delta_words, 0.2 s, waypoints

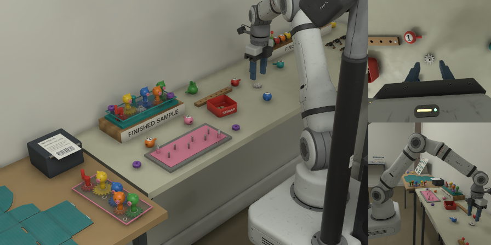R 246 889 1803, 0 100 0, 67 0 74, 50. Camera 945, -1 52 86, 100 3 0

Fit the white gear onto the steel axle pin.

R down 9 ccw 2
